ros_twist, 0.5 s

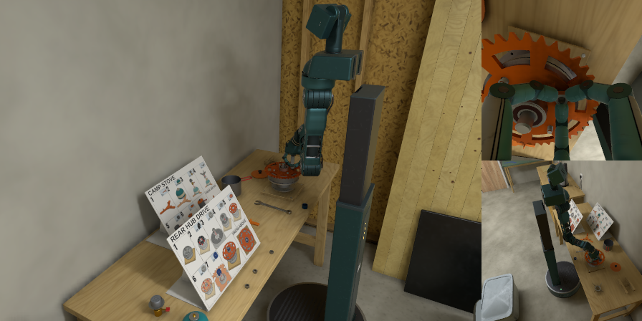R 280 -294 135, 0 0 -100, -97 24 0, 13, tips 0 -15 135, 12 7 135, -13 7 135. Base. Camera -340 1358 996, 45 -79 -42, -87 -49 -2

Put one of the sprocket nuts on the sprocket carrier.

twist: {linear: {x: 0.001, y: 0.002, z: -0.001}, angular: {x: 0.00, y: 0.00, z: 0.00}}
gripper: {position: 0.018}
thumb: {thumb_x: 0.000, thumb_y: -0.011, thumb_z: 0.004}
index: {index_x: 0.015, index_y: 0.011, index_z: 0.007}
middle: {middle_x: -0.014, middle_y: 0.010, middle_z: 0.006}
cmd_vel: {linear: {x: 0.000, y: 0.000}, angular: {z: 0.000}}
